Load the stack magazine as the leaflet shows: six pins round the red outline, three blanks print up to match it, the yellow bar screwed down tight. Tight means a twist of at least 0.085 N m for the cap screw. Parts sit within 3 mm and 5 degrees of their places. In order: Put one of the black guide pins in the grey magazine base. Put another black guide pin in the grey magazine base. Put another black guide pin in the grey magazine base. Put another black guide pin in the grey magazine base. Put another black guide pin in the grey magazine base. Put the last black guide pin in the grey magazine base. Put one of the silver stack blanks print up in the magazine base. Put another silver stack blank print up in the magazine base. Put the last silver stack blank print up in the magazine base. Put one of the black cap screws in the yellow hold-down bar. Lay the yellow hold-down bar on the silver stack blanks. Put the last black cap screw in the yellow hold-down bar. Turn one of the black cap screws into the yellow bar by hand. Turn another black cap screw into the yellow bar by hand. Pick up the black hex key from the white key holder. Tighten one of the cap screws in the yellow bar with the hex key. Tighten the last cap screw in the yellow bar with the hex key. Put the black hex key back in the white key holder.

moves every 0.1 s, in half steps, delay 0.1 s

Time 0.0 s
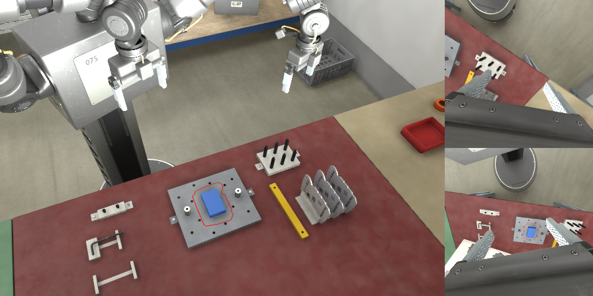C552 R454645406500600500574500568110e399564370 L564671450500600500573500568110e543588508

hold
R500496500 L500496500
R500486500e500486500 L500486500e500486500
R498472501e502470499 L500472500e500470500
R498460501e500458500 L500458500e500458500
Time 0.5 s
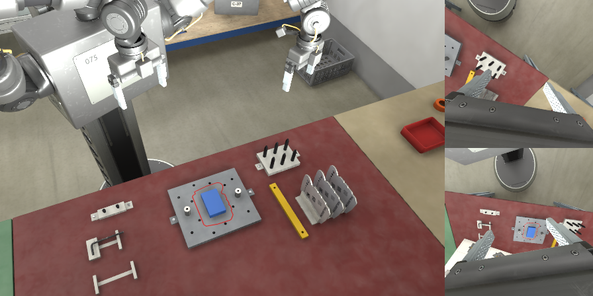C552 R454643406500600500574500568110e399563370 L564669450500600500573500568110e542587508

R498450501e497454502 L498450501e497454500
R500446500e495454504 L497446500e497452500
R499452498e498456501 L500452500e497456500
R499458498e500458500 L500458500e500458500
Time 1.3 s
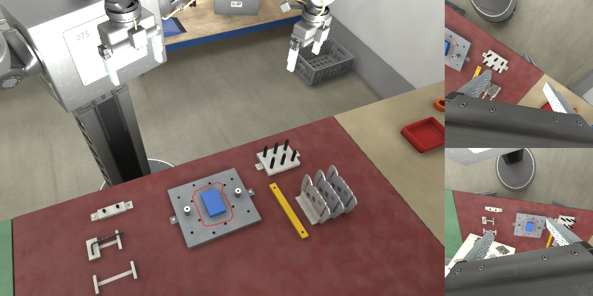C552 R454622406500600500574500568110e398542370 L564648450500600500573500568110e542566508

R500458500e500456500 L499458498e500458500
R500460500e502458499 L500458500e500458500
R500462500e502460499 L500462500e501460502
R500470500e505462496 L500470500e504464502
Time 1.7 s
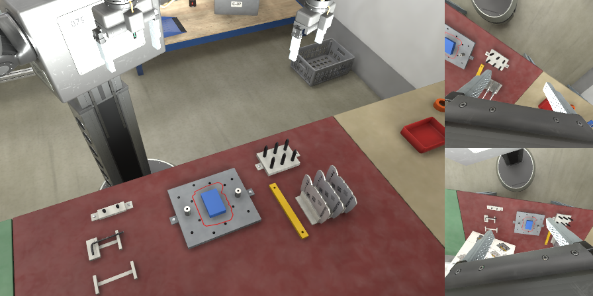C552 R454614406500600500574500568110e399535370 L564640450500600500573500568110e542560508

R500482500e505476496 L498482501e506478501
Le503492500
L500500500
hold
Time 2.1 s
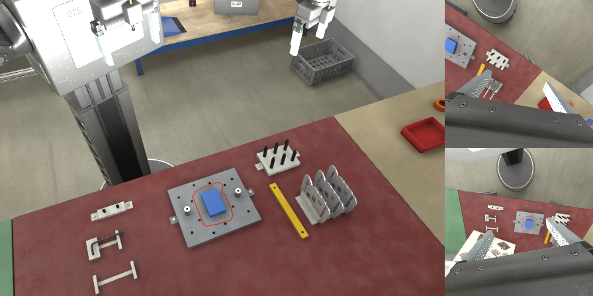C552 R454611406500600500574500568110e400530370 L564637450500600500573500568110e543555508

hold
hold
B500500495
B499500483
B497500471
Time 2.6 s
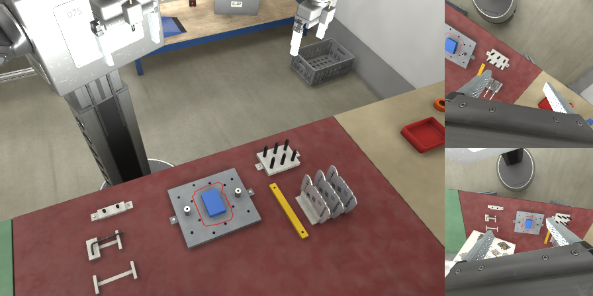C552 R454611406500600500574500567110e399530370 L564637450500600500574500568110e543555507

R495500496 B497500468
R493500498 L495498496 B498500479
L497498500
R505500504
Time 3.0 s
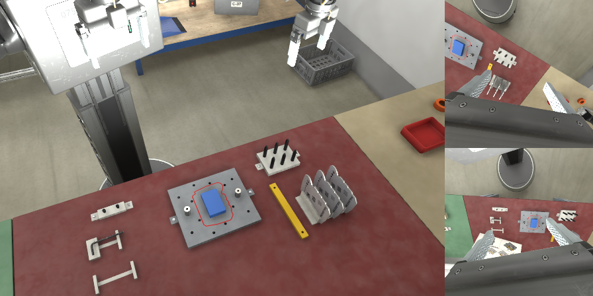C552 R447611403500600500579500561110e390530371 L561637437500600500579500561110e545555497

hold
hold
hold
hold
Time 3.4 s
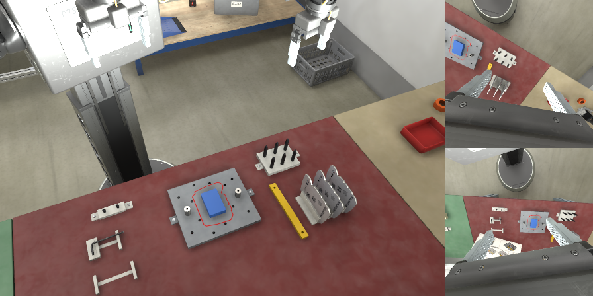C552 R449611404500600500579500561110e391530372 L562638439500600500579500562110e545555497

hold
hold
hold
hold
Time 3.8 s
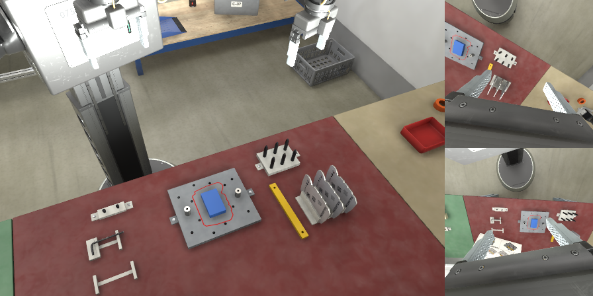C552 R448611403500600500579500561110e391530371 L561637438500600500579500562110e545555497

hold
L500498500
L501496504497500500500
L507496512496498501500
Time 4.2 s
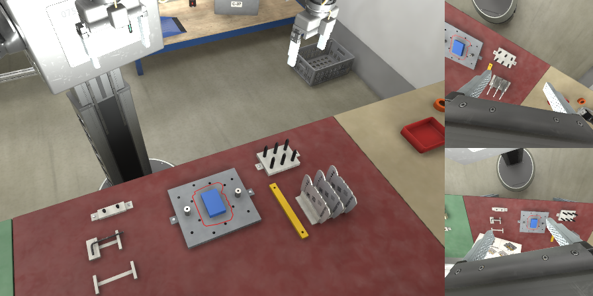C552 R448611403500600500579500561110e391530372 L561637438500600500579500562110e545555497

L513496520494496502500
L517494527491496502500e497500540
L518494531490496503500e496500548
L518494534488496504500e497508557
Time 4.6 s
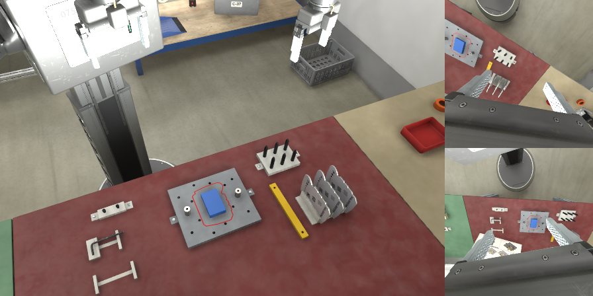C552 R448611403500600500579500561110e391530371 L564636442499600495577504563110e545555504

L517496537485496504500e499516566
L517500540482496503500e498522574
L515506541479496506500e497530580
L513512540478496507500e498540581
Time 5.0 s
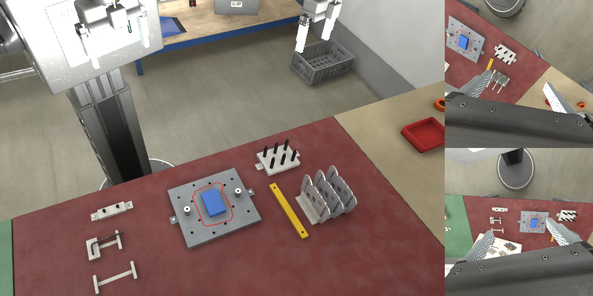C552 R448611403500600500579500561110e391530371 L567636450497599485575513564110e544558517

L508516534474498509500e498550581
L500522527473500510500e497560580
L495526516471502511500e498570574
L488530504468506511500e500580567
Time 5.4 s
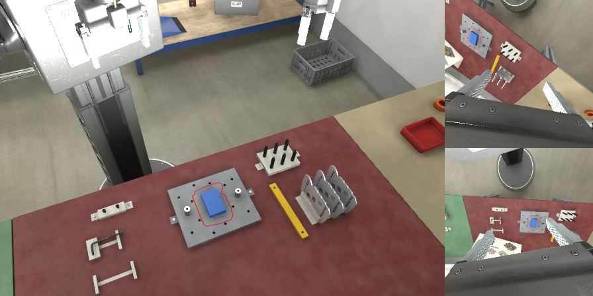C552 R448611403500600500579500561110e391530371 L569639457491594466573529562110e544569535

L478534491464508512500e501592559
L471538474462512513500e505606551
L461536457460516513500e508612531
L453532440458518511500
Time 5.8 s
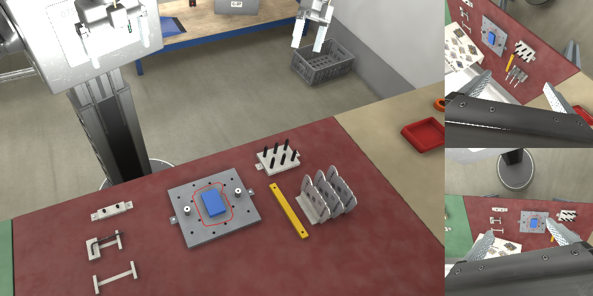C552 R448611403500600500579500561110e391530371 L565646456480581444573550547110e544588548

L448530429462520509500
L448538427468524507500e518614474
L454554432476524501500e523602460
L459568435484524495500e522584449
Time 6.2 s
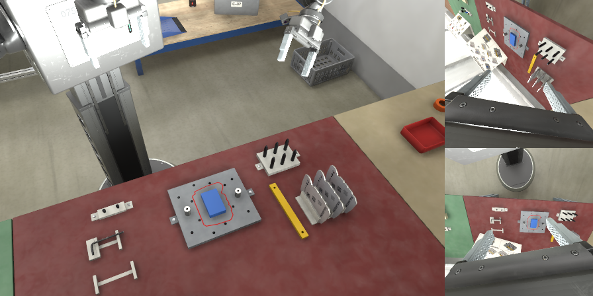C552 R448611403500600500579500561110e391530372 L553655440463559428574565516110e548617545

L459576441491526492500e523570438
L450574440494530489500e527556425
L442568436496534485500e526542418
L438564434496538481500e526532411
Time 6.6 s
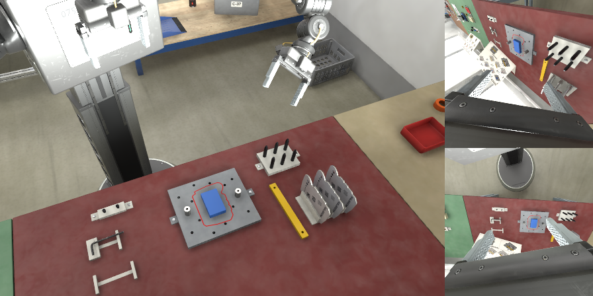C552 R448611403500600500579500561110e391530372 L544671427452557433580560495110e554630530

L439558438498540477500e526518404
L440552443499542476500e522508402
L446546451500544473500e519494401
L453542457500544470500e516482404
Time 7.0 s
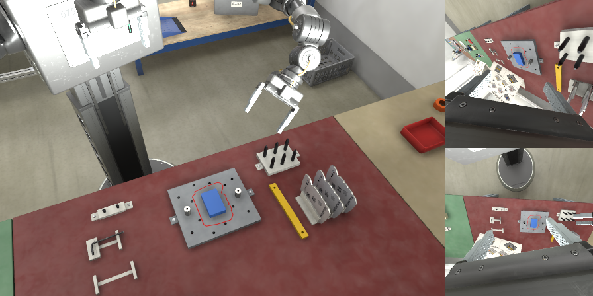C552 R448611403500600500579500561110e391530372 L532682415445563446583548472110e558633514

L464538465502544466500e513470403
L475534473504544465500e508464407
L487526480503542463500e506452411
L499522486504542462500e501444417
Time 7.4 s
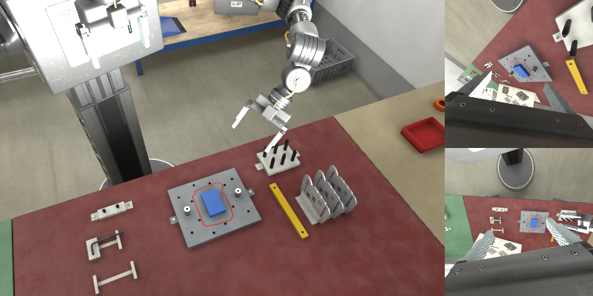C552 R448611403500600500579500561110e391530372 L524690407446577465578530445110e560627493

L513516490507540462500e496442421
L525510497508536464500e493442430
L533504498508534464500e491440437
Re500500500 L538498501507530465500e488438447
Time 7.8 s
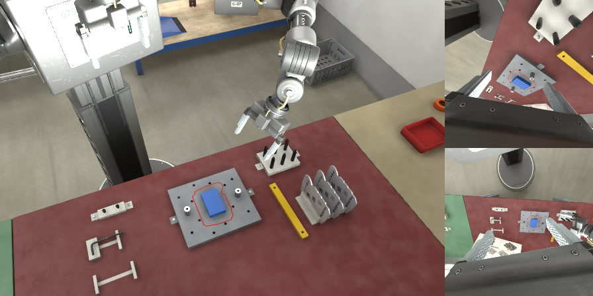C552 R448611403500600500579500561110e390531372 L527694405464592484563511423110e559612474

L542492503508528467500e484444452
L546488501507524470500e487444460
L545490504507520472500e485450466
L542486503507518475500e487454475
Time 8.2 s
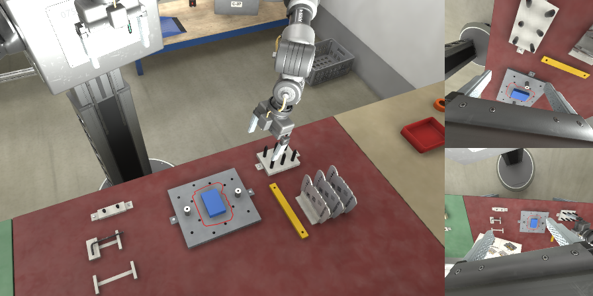C552 R448611403500600500579500561110e391530371 L535693405481598493549503413110e557603467

L536486505507514480500e487468475
L531482502505512484500e490470483
L524488502503508488500e492474489
L517492502503506490500e493484490
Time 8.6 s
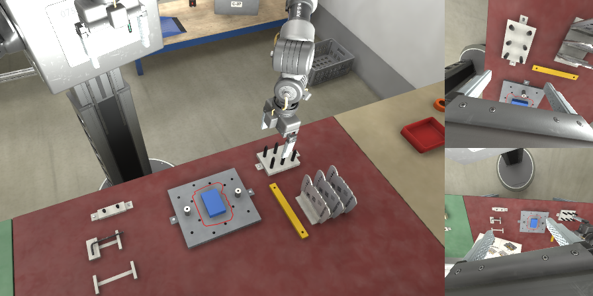C552 R448611403500600500579500561110e391530371 L544690406497600499538500408110e554594462

hold
L503498500
hold
hold
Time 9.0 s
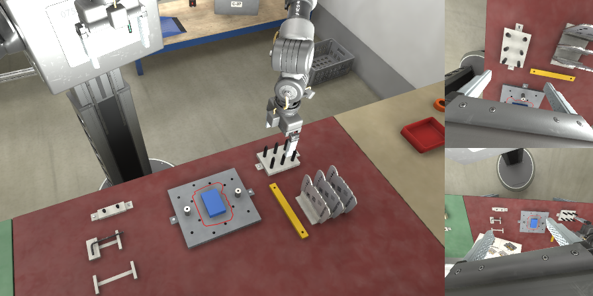C552 R448611403500600500579500561110e391530372 L546689406500600500537500407110e554593461

hold
R497514490500510500500 L497512500500500500460
R495530474500520500500 L496524498500500500460
R493554450500538500500 L495534496500500500460
R490574433500552500500 L495540496500500500460
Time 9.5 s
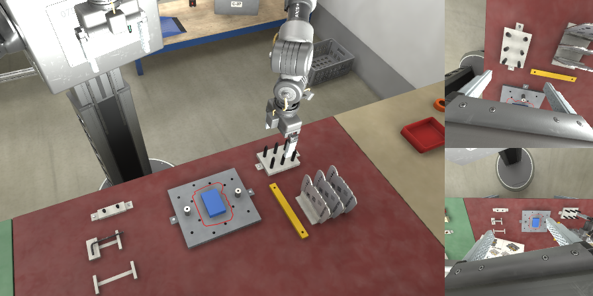C552 R447616400500600500585500553110e391533366 L545692406500600500537500407095e554596460

R489588421500562500500 L495542496502500499460
R488592420500564500500 L493542498500500500460
R488594420500566500500e502558436 L493540498500500500469
R488594420499566498500e499560441 L496540501
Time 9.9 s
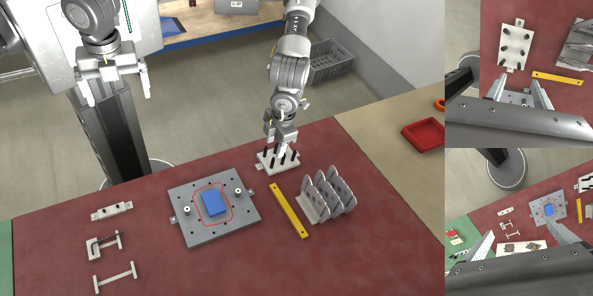C552 R446632385500600500599500516110e393542355 L544700405500600500537500407044e554601458

R486592421499564498500e497564442 L498542501
R485594419500566500500e495570444 L501544502
R488592420498566501500 L503546500
R488592420498564501500 L506548501
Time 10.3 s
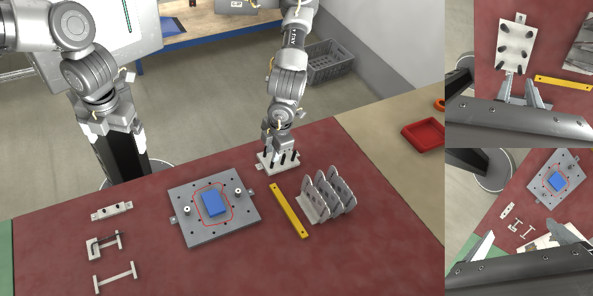C552 R443652368500600501595500468110e392556343 L544709406500600500537500407028e553607456

R490580430499556498500 L508548504
R491568442499548498500 L509546506
R495546459497534500500 L505536504
R497526475497520500500 L505526504500500500472
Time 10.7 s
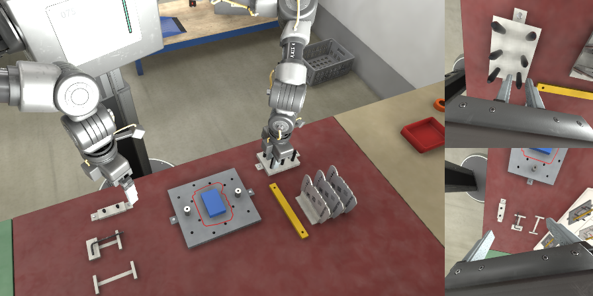C552 R440670353500600501573501432110e390571333 L546719406500600500537500407028e553614455

R499512488 L504512502
R500502497500502500500
hold
hold
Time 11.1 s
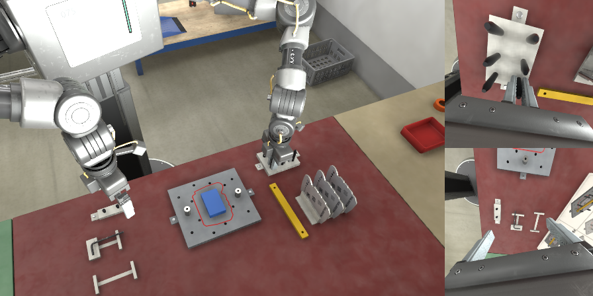C552 R440674350499600500566500425110e390574332 L546723406500600501537501407011e552616455

L500500500
hold
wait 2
L500484500e501482504
L497464500e503468500
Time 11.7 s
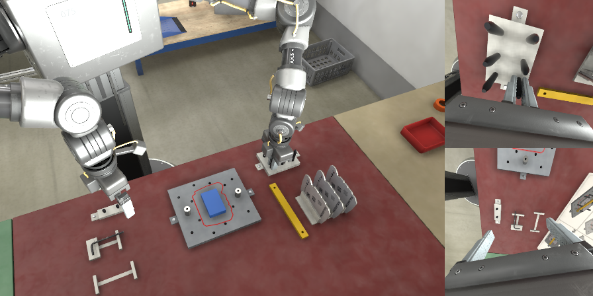C552 R440673350500600500566500425110e390574332 L546722406500600500537500407011e552615455

L488434491
R498500501 L472414479
L441430451
L410464430
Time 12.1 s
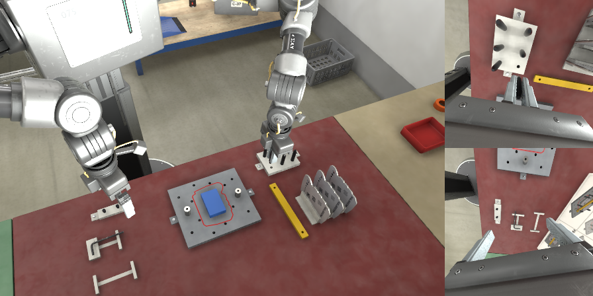C552 R440673350499600500566500425110e390574332 L542708403500600500537500407011e553608455

L398488416
L394496412e436506408
L395500416e430504410
L395500419e423506413
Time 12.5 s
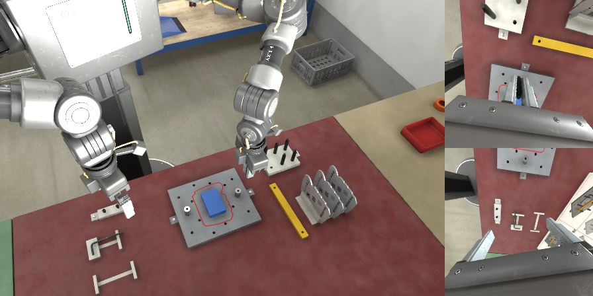C552 R440674349499600500566500425110e390574332 L521706385500600501537501407011e542607438

L394500417e414512414
L398500419e408516424
L403508423e403516430
L415522433
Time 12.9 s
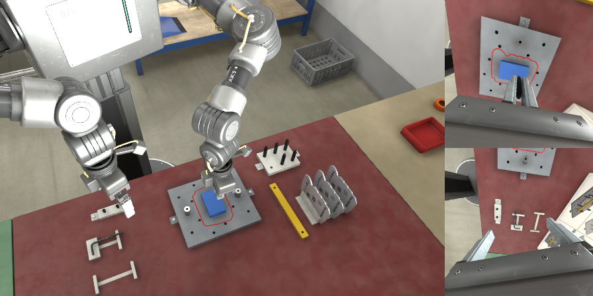C552 R440674350500600500566500425110e390574332 L499706368500600501537501407011e523609420

L444542455
L470558477
L492552493
L500536500
